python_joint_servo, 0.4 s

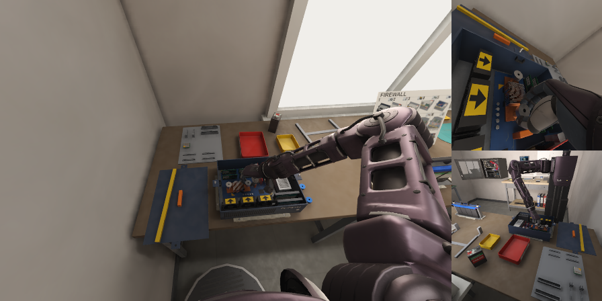R joints 97 49 -148 106 3 -10 86, 447 -187 58, 0 0 -100, 70 71 0, 17, tips 13 24 104, 21 54 105, 5 53 105, -8 35 47, -18 35 43. Torso joints 752. Base. Head -12 48. Camera 129 -20 651, 65 -14 -74, -21 -98 0
arm.servo_j([1.693, 0.861, -2.578, 1.850, 0.052, -0.167, 1.498])
arm.gripper.move(0.017)
arm.move_thumb(0.013, 0.024, 0.104)
arm.move_index(0.021, 0.054, 0.105)
arm.move_middle(0.005, 0.053, 0.105)
arm.move_ring(-0.008, 0.035, 0.047)
arm.move_little(-0.018, 0.035, 0.043)
torso.move(0.752)
base.move(0.000, 0.000, 0.000)
head.move(-0.211, 0.837)

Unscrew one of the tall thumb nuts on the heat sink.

arm.servo_j([1.691, 0.872, -2.560, 1.869, 0.120, -0.203, 1.456])
arm.gripper.move(0.022)
arm.move_thumb(0.013, 0.021, 0.104)
arm.move_index(0.021, 0.058, 0.105)
arm.move_middle(0.005, 0.056, 0.105)
arm.move_ring(-0.008, 0.034, 0.047)
torso.move(0.749)
